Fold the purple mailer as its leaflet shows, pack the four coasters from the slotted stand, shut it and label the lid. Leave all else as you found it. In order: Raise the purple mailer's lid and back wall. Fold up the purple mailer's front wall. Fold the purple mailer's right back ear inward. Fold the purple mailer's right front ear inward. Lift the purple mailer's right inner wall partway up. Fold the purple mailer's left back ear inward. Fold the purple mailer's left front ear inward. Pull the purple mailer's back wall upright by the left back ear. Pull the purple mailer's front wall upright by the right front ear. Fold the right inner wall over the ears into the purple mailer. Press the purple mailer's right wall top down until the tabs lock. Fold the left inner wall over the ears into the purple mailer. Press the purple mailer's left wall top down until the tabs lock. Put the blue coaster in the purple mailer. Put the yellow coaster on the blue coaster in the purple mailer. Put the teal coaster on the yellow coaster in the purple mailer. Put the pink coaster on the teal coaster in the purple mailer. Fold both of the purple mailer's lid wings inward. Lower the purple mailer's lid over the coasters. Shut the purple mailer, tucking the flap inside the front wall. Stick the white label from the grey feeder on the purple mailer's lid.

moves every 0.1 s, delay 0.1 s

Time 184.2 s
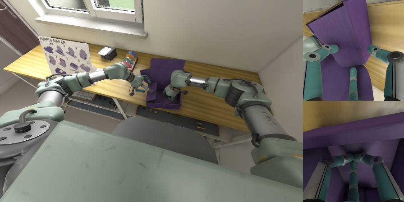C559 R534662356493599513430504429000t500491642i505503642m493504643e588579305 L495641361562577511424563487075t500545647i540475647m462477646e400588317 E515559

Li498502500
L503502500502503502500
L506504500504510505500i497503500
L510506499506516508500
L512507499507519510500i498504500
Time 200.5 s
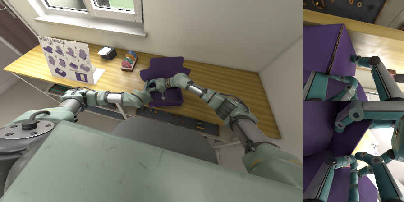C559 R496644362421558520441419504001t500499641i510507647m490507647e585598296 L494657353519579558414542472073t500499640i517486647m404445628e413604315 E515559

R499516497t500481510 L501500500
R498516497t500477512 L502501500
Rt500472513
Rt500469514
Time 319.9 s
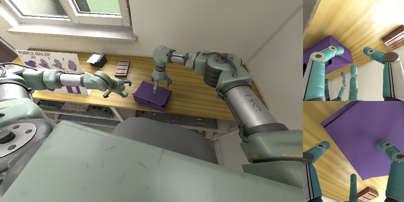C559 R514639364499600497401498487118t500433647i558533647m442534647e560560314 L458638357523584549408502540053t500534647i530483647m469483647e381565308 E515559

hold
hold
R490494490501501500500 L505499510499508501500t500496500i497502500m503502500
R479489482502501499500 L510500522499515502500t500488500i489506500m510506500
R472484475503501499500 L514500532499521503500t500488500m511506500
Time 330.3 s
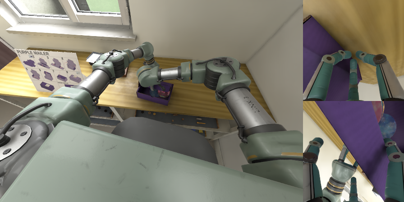C559 R509629371521573564406534492142t500419647i569540647m430540647e560563313 L513651392533594490527501596013t500515647i512492647m488493646e460575338 E515559

R495494486506499499500t500512500i502501499m510494500
R493495481503499499500t500510500m509494500 Li500497500
R493498479499500501500t500506500m510494500
R494499478496501502500t500505500m510494500
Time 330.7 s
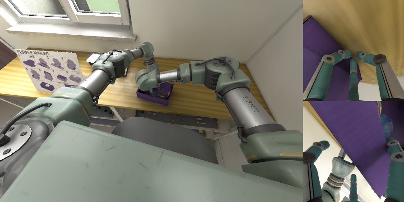C559 R507627366521571567407535492127t500433647i572541646m443532647e559562313 L513651392533594490527501596013t500515647i512492647m488493646e460575338 E515559

R494500478494501502500t500504500m510495500
R495500479493500502500t500504500m510495500 Li500498500
R494499479492500503500t500504500m510494500
R495499479491500503500t500504500m508495500 Li500499500
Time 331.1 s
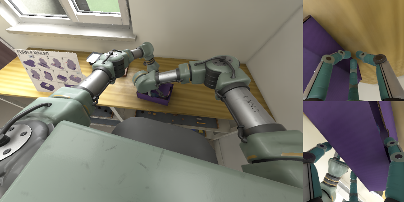C559 R504628358520577561406532490114t500439647i572541646m456526647e559562314 L513651392533594490526501596013t500515647i512492647m488493646e460575338 E515559

R495498480490500503500t500505500m504498500
R495497480490500503500t500505500m501501500 Li500501500
R495495481490500503500t500505500 Li500502500
R495492483490500503500t500505500
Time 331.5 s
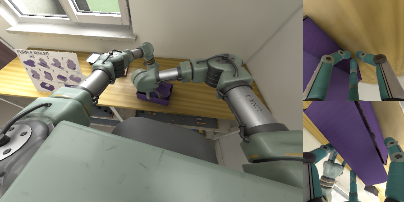C559 R503628352517584552405527487108t500445647i571541646m457524647e560560314 L513651392533594490526501597013t500515647i512492647m488493646e460575338 E515559

R496489486489500503500t500505500
R497486489489500504500
R498485491490500504500t500503500
R500483495492500503500t500503500
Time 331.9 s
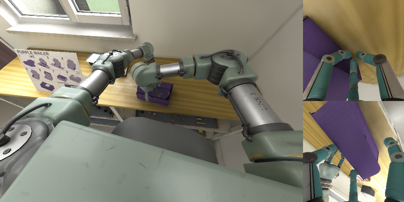C559 R501624348513591540404521484105t500449647i571541646m457525647e561556314 L513651392533594490526501597013t500515647i512493647m488493646e460575338 E515559

R501482499494500502500
R502480502495500502500t500502500
R502481503496500501500
R503484506499500500500t500495500i492496503m507496499
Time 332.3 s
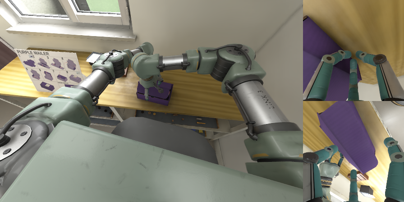C559 R501618348511593534403518482104t500452647i571541646m458525647e562552314 L513651392533594490526501597013t500515647i512493647m488493646e460575338 E515559

R505488510502500499500t500504499i478488506m519489496
R505490513504500499500t500498500i494497500m502498500
R506492513505500499500t500503500i496498497m496502501
R504494509504500499500t500502500i500500496
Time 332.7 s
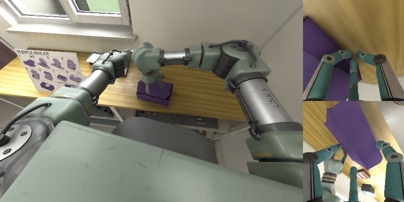C559 R503615352512592537403520483089t500451647i559534649m465520646e563550314 L513651392533594490526501597013t500515647i512493647m488493646e460575338 E515559

Ri495497498
Rt500502500i491495500
Ri490494500
Rt500501500i490494500
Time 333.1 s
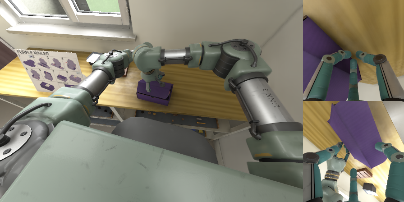C559 R503614354513591539404521483084t500454647i552530647m461522647e563550314 L513651392533594490526501597013t500515647i512493647m488493646e460575338 E515559

Ri490494500
Rt500504499i496498500m505497499
R501504497501499500500t500513498i487493499m515491497 L500498496
R500512494502499500500t500499500i497498500m499501500 L499498494
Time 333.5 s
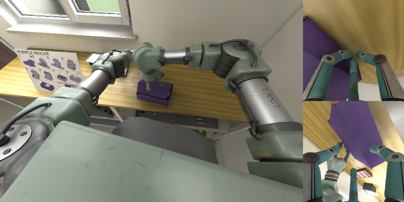C559 R503615354513591539404521483068t500460646i541524647m467519646e563550314 L513651392533594490526501597013t500515647i512493647m488493646e460575338 E515559

R500520492503498499500i498499500 L499498494
R500523491504498499500t500493501
R500521492506498498500
R501518493508498498500
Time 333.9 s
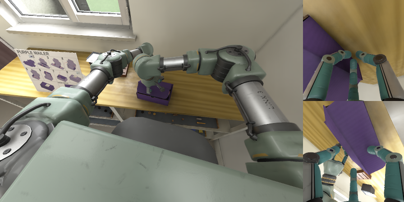C559 R503622352513589543404523482073t500455647i539523647m462522647e563555314 L513651391533594490526501597013t500515647i512493647m488493646e458575338 E515559

R501512495512499497500m499500500
R501506497517499495500
R501504502519500495500i501500500
R503507507517500495500
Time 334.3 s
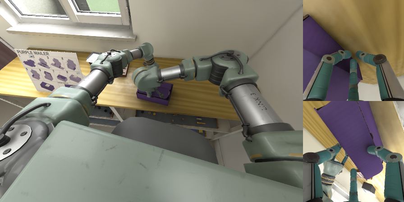C559 R503625352517580558406530485074t500455647i539523647m461522647e560558314 L513651391533594490526501597013t500515647i512493647m488493646e458575338 E515559

R504511513509500498500
R507512518500500500500
R507509516495500502500
R505505510
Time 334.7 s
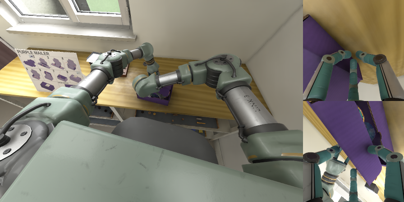C559 R505629357518577562406532487074t500455647i539523646m461522647e560561314 L513651391533594490526501597013t500515647i512493647m488493646e458575339 E515559

hold
hold
Ri499499501
hold
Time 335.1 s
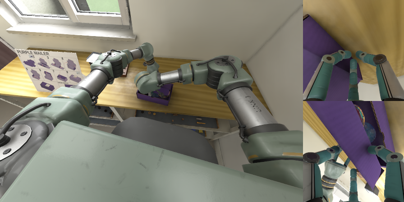C559 R505630358517578560406531486074t500455647i539523646m461522647e561562314 L513651391533594490526501597013t500515647i512493647m488493646e458575339 E515559

R501502499498500500500
R500508499494500501500
R500513499491501502500
R500516499489501503500
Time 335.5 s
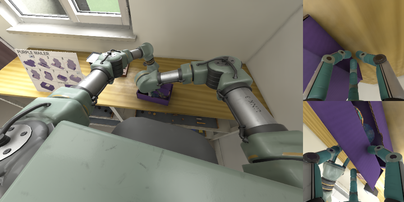C559 R505632358516582555406529484073t500455647i539522647m461522647e561563314 L513651391533594490526501597013t500515647i512493647m488493646e458575339 E515559

R500516499489501504500
R500515499488500504500
R500512496486500504500
R499507491483500505500i496499499m502502500
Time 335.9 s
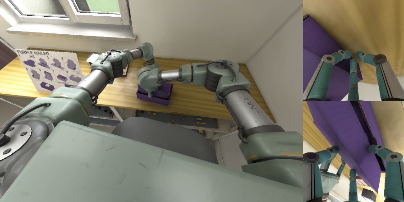C559 R504638357513589543404523481077t500455647i542524648m459521646e562566313 L513651391533594490526501597013t500515647i512493647m488493646e458575339 E515559

R498502486481500506500m503502500
R496500483480500506500i495498499
R495500482480500506500m505502500
R495503484479500506500i500499500
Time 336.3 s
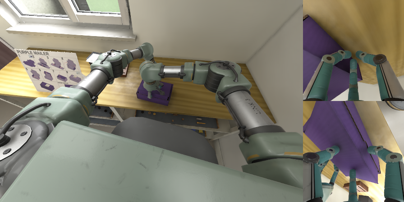C559 R503639352507597522403512478075t500455647i538522646m458522646e562566312 L513651391533594490526501597013t500515647i512493647m488493646e458575338 E515559

R496508486479499507500i501500500m506502500
R497512490479499507500m506502500
R499515492483499505500m507503500
R499514494
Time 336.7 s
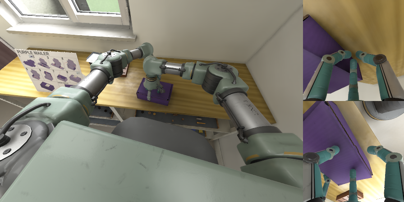C559 R502642349499600499403499476074t500455647i538522646m461523646e561570312 L513651391533594490526501597013t500515647i512493647m488493646e458575338 E515559

R500511495
hold
Rm502500501
Rm501500501
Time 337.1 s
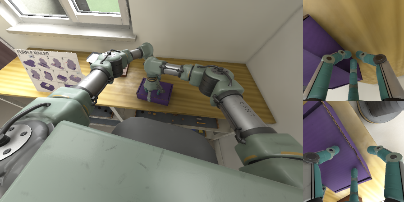C559 R502644349498600496403498476073t500455647i538522646m463524646e560572312 L513651391533594490526501597013t500515647i512493647m488493646e458575339 E515559

hold
Rm500499501
Rt500501500 L500498497
Rm499499501
hold
Ri499500500m501498501 Lt500501500i501500500m499500500
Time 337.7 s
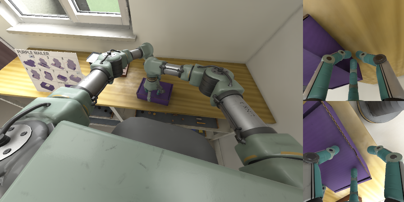C559 R502644349498600496403497476073t500454647i538522646m463523647e560572312 L513651391533594490526501597013t500515647i512493647m488493646e458575339 E515559

R501497498t500509500i492495500m507494500 L499492501t500504500i504498500m496498500
R501489498t500512500i490494500m510493500 L498482505
R501480498t500512500i490494500m510493500 L497473508
R501473498t500512500i490494500m511494500 L497470509
R509474502501503502500t500505499i494497499m506496499 L493468503500497502500
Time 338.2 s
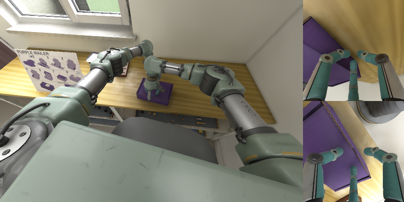C559 R502641348499600495403498476049t500467647i529516647m472516647e561568312 L512646393533594490526501597020t500518647i516491647m484491646e459571339 E515559

R522479509503507506500t500514495i483490493m517490493 L488466495499493504500
R534483515504510509500t500503500i498499500m501499500 L482464487498490505500e463474506
R542484519506513511500t500507498i492495497m508495497 L477460482498487506500e458467506
R548483522507515513500t500496502i504502503m495503503 L475455479497485507500
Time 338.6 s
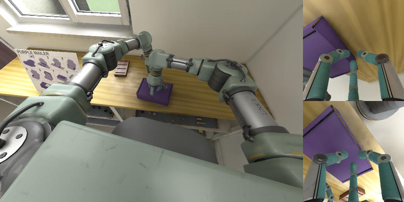C559 R509634352491600499402491484027t500477645i518511644m482510644e573566311 L508635393530595491518503598021t500519647i516491647m484491646e447563341 E515559

R551484523507517514500t500501500i498499500m502499500 L474453475497483508500
R550485523508517515500t500497502i504502502m495503502 L476453471497483509500
R545488520508517515500t500501500i498499500m502499500 L479454467497482509500
R540491518508517515500t500499501i503502501m497502501 L483456464496482509500
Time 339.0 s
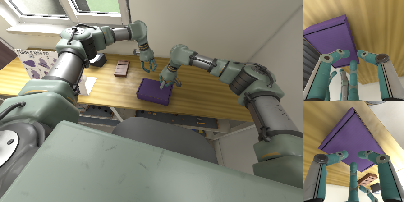C559 R525629361476596511403476502028t500476646i519511645m481511645e593568304 L499619384522597494498506600021t500519647i516491647m484491646e432548340 E515559

R534495515508517515500 L486457460496482509500e484456493
R531498513508517515500i503502501 L488458457496483509500
R528499512508517515500 L489459455497483509500
R528499511508517515500 L490460454496483509500
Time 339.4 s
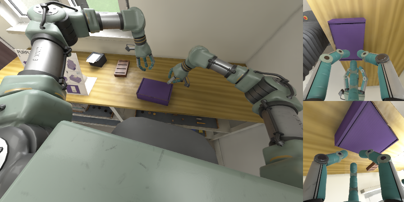C559 R536627367463589526411458518032t500476646i521512646m479512646e605574296 L493605371514599494476509597021t500519647i516491647m484491646e425533337 E515559

R527499511508517515500 L490460455496482509500
R527500511508517515500 L490460456496483508500
R527500511508517515500 L493470467497487506500
R527500511508517515500 L496483481
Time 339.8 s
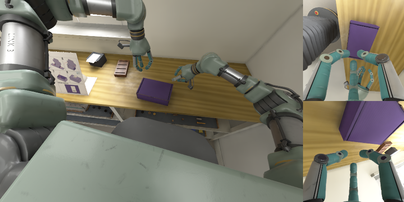C559 R545627372455579542425441530032t500476646i521512646m479512646e613581287 L489592356505600493455509589021t500519647i516491647m484491646e422519332 E515559

R526500512508517515500
R526500512508517514500 L500498499
R526500512508518514500
R525500512508518515500
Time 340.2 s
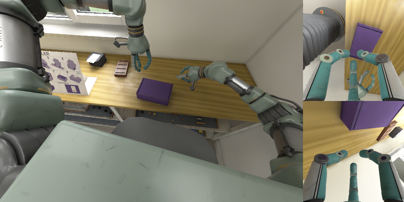C559 R555627377452566558444426537032t500476646i521512646m479512646e617587279 L488589354504600492452509587021t500519647i516491647m484491646e422518332 E515559

R525500511508517515500
R525500511508517515500
R526500511508517514500
R525500511508517514500
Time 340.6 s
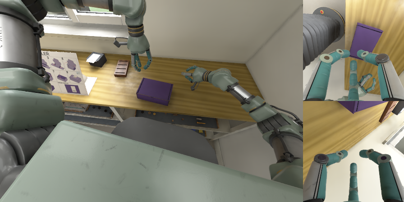C559 R564627382455551573467414540032t500476646i521512646m479512646e617595273 L488589354504600492452509587021t500519647i516491647m484491646e422518332 E515559

R518499508506513511500
R509499504
hold
hold
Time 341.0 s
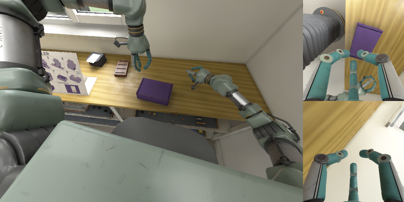C559 R570627385461542582482409538032t500476646i521512646m479512646e616599270 L488589354504600492452509587021t500519647i516491647m484491646e422518332 E515559

hold
hold
hold
R498498499
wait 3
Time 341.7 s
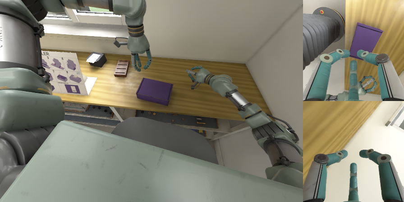C559 R570627385461542582482409538032t500476646i521512646m479512646e616600270 L489589354504600492452509587021t500519647i516491647m484491646e422518332 E515559

hold
B502503505
B506511515
B511521529
L495501502500500500500 B516530541
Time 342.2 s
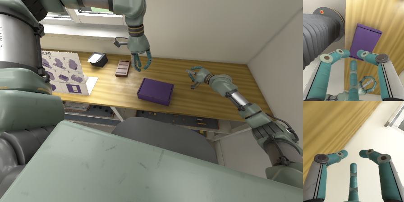C559 R569627386461541582483409537032t500476646i521512646m479512646e612600275 L488589354503600492452508587021t500519647i516491647m484491646e417518334 E515559

R492499503500500499500 B520538553
B523546562
B525552570
B526555575
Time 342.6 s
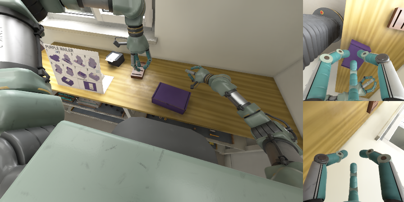C559 R568627386461541582482409537032t500476646i521512646m479512646e611600276 L488590354503600492452509587021t500519647i516491647m484491646e416518332 E515559

R499497496 B527557578
L499497497 B527558579
B527557578
B526553574
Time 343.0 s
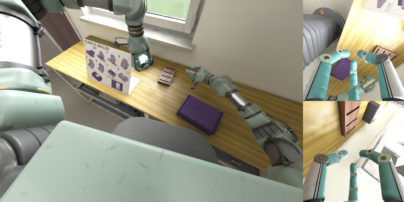C559 R569627385461541582482409537032t500476646i521512646m479512646e612600275 L488589353503600492452509587021t500519647i516491647m484491646e416518331 E515559

B524548567
B521542558
B518535548
B514527536
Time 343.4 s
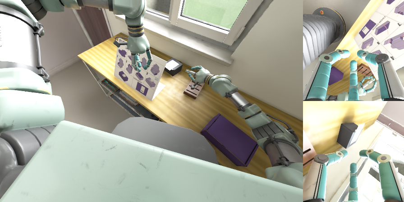C560 R570627385461542582482409538032t500476646i521512646m479512646e615600271 L489589353504600492452509587021t500519647i516491647m484491646e420517331 E515559

B509517524
B504507511
hold
hold
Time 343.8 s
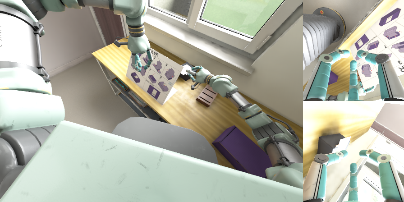C559 R571627384461542582482409538032t500476646i521512646m479512646e618600268 L490589353504600492452509587021t500519647i516491647m484491646e424517331 E515559

hold
hold
hold
hold
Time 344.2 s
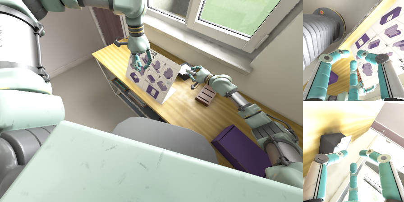C559 R569627386461541582482409537032t500476646i521512646m479512646e615600270 L488589354503600492452509587021t500519647i516491647m484491646e422518333 E515559

hold
hold
hold
hold
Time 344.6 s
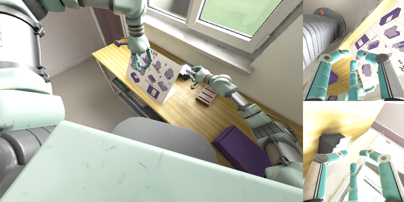C559 R569627385461541582482409537032t500476646i521512646m479512646e616600270 L489589354503600492452509587021t500519647i516491647m484491646e422518332 E515559

hold
hold
R499509503
R498519506
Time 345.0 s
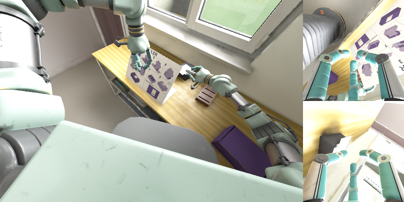C559 R570628386461541582482409537032t500476646i521512646m479512646e616600270 L489589354503600492452509587021t500519647i516491647m484491646e422518332 E515559

R498527509
R498529509
R499529510501500500500
R498527509
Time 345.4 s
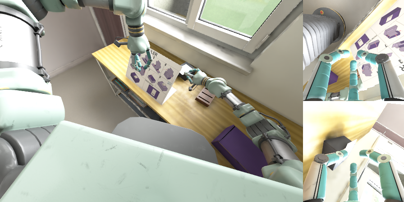C559 R569638389460541582482409537032t500476646i521512646m479512646e611601274 L489589354503600492452509587021t500519647i516491647m484491646e422518332 E515559

R499518506
hold
R500501499
R499498498
